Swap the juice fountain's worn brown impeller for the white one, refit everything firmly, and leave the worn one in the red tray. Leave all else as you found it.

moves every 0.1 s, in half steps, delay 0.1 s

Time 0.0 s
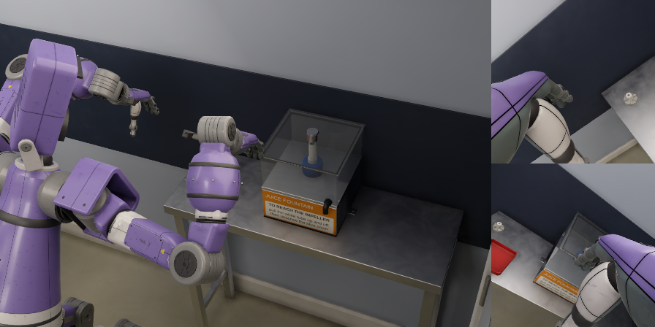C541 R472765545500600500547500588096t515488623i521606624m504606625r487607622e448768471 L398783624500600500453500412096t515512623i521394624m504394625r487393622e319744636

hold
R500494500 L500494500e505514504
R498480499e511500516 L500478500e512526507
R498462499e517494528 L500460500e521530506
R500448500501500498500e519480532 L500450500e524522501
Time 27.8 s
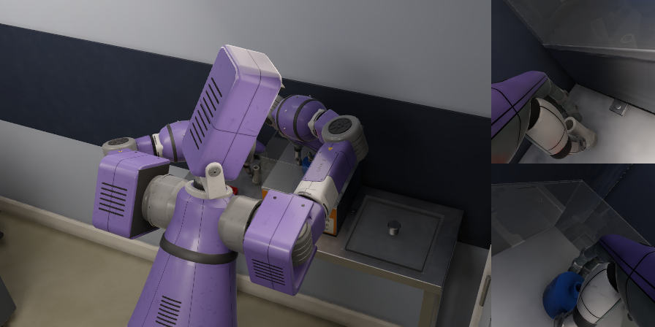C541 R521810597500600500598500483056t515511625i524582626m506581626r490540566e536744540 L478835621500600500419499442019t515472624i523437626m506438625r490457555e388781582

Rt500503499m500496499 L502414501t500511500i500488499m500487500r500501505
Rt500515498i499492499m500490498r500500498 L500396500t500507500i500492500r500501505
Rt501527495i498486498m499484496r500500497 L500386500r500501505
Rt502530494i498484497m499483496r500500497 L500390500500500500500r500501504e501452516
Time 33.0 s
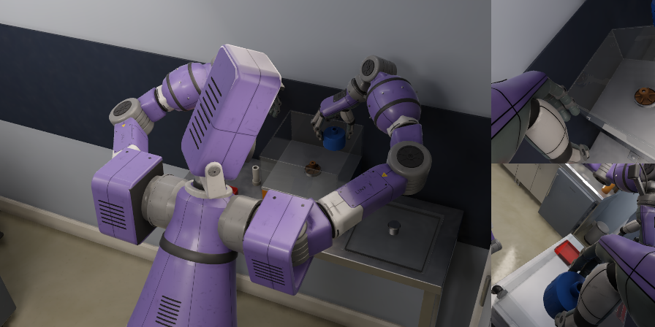C541 R536771578500600501402500518053t515512624i524579625m506580625r490543556e566742510 L490777614500600500417500444044t515483624i523424626m506424625r490460566e399757591

R570500415497526500500e540506395 L590494448500506500500
R566500420497524500500e528504401 L588504447500506500500
R556498432500520500500e519504416 L583524450500506500500
R540500450500514500500 L577542455
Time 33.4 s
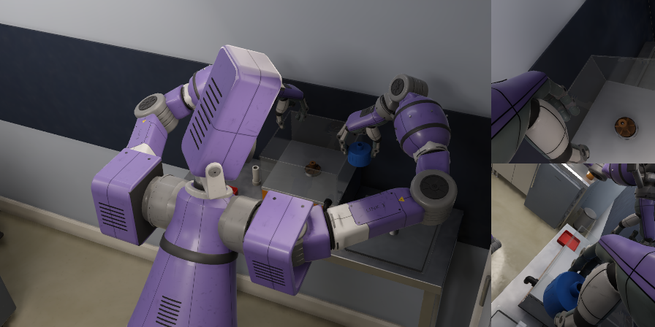C541 R550772561500600500407500536053t515512624i524579625m506580625r490543556e575744488 L509776603500600500415500448044t515483624i523424626m506424625r490460566e416755592

R523500473t501525496i499488498m500486497 L561568466500504500500
L541582476e523538493
L521580489e506538495
R499500502500502500500 L508562496e495532496
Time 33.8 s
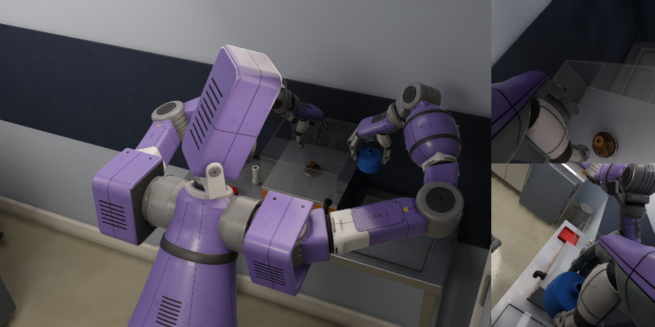C541 R554772556500600500408500540053t515512624i524579625m506579625r490543556e576745480 L520792596499600500414499450044t515483624i523424626m506424625r490460566e427762590

L501532498
hold
hold
hold
L499520502t500494500i500506500m500505500
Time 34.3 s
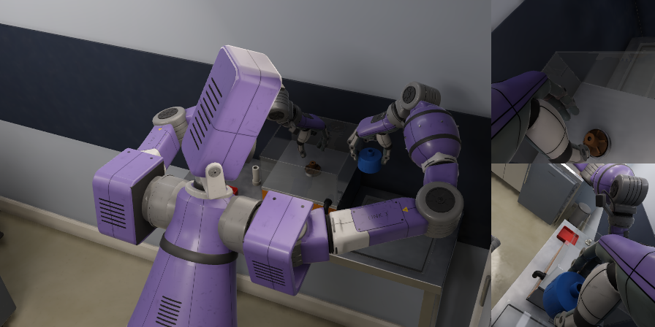C541 R554771556500600500409500541053t515512624i524579625m506579625r490543556e576744479 L521797596500600500414500450044t515483624i523424626m506424625r490460566e426765590

L499538504t500489500i500512500m500511500
L499550504t500488500i500513500m500511501
L499544502t500489500i500513499m500511500
L500540500t500490500i500507500m500505500
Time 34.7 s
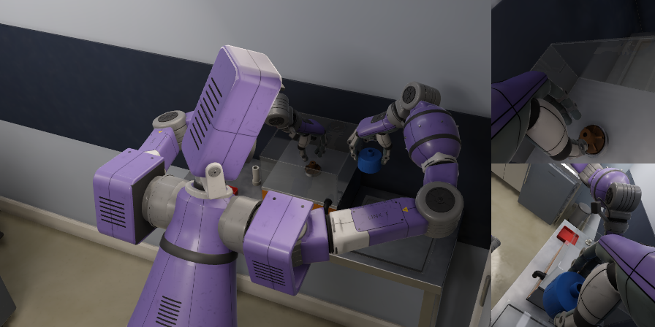C541 R554772556500600500409500541053t515512624i524579625m506579625r490543556e576744479 L521803597500600500414499450025t515473624i523434626m506433625r490460566e425768589

L500528500t500497500i500505500m500506500
L500514500i500501500m501502500
Lt501493497i499504498m500503498r500500499
Lt502485495i499507497m500505497r500500497
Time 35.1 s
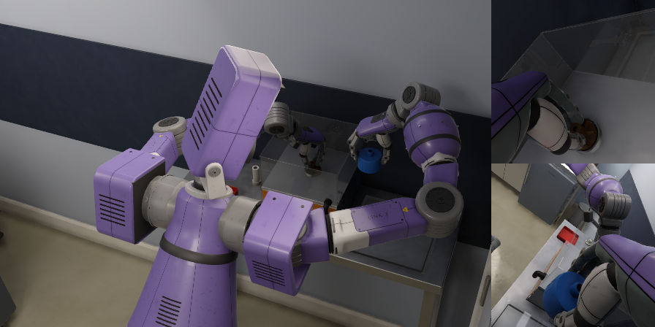C541 R554771556500600500409500541053t515512624i524579625m506579625r490543556e576744479 L521809597500600500414500450012t515468625i524441626m506440626r490460566e425772588

hold
Lt501487496i499507498r500500497
Lr500500497
hold
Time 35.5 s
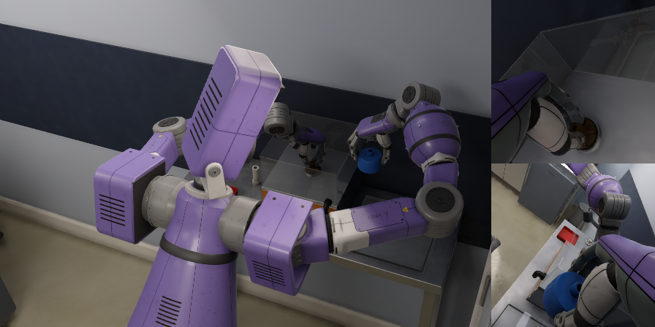C541 R554771556500600500409500541053t515512624i524579625m506579625r490543556e576744479 L520809597500600500414500450009t515466624i524441625m506441624r490460563e425772588

Li498508497r500500497
hold
Lr500499497
hold
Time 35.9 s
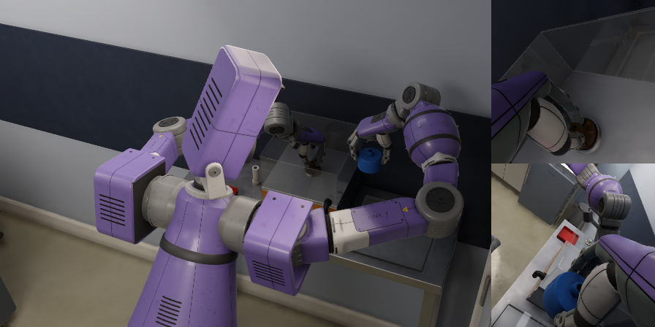C541 R554771556500600500409500541053t515512624i524579625m506579625r490543556e576744479 L520809597500600500414500450009t515466624i524442625m506441624r490460559e425772588

hold
L500480500r500499499
L500456500
L500432500t502486495r500499499e504460508
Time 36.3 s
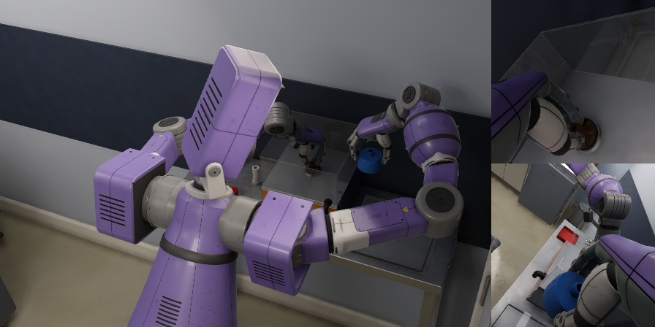C541 R554772556500600500409500541053t515512624i524579625m506579625r490543556e576744479 L520806597500600500414500450009t514466624i524442625m506441624r490458557e425770589

Rt502524497i499489499 L499416502t503487496r500499499e506450509
L492402501t503488496e501448508
Rt502525496 L477398500e491446508
Rt501526495i499488498 L453406502
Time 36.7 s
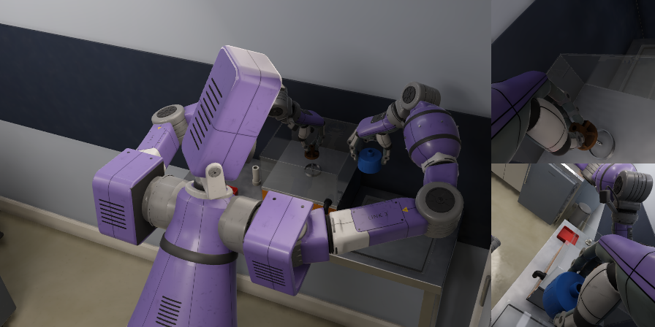C541 R554772556500600500409500541053t516511624i524579625m506579625r490543556e576745479 L520791597500600500414500450009t515465624i524442625m506441624r490457556e426762590

L430422507500498500500
Rt501527495 L407450510500496500500t503486495i498509497m500505498
L397474510500496500500t503484495i498510497m500506498
L390492509499496502500t503482494i498511496m500507497
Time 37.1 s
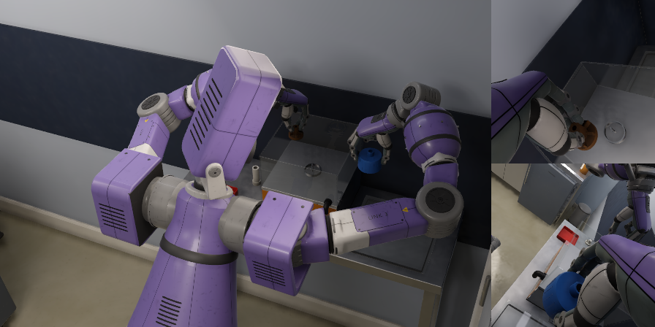C541 R554772556500600500409500541053t516512624i524579625m507579625r490543556e576745479 L504775598500600501414501448009t515465624i524442625m506441625r490457556e410755592

L390498509499496502500
L390502509497496500500m499507497e392500480
Rt501526496 L387504510499496502500e391498472
L390504509499496502500
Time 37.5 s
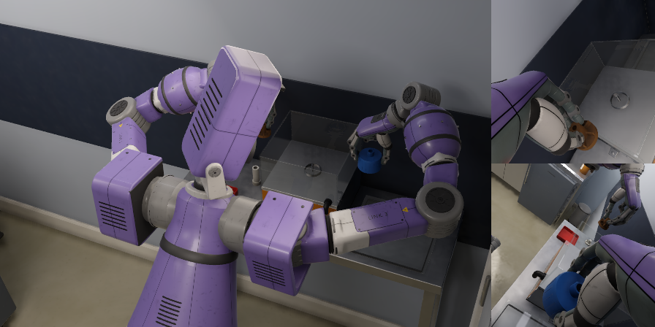C541 R554771556500600500409500541053t516512624i524579625m507579625r490543556e576745479 L484774600500600500416501446008t515465624i524442625m506441625r490457556e394756590

L390512509499494502500
L394526510
L400544509500496500500t504486495i498510496m500505498
L417564507t504489497i498508497m500504499
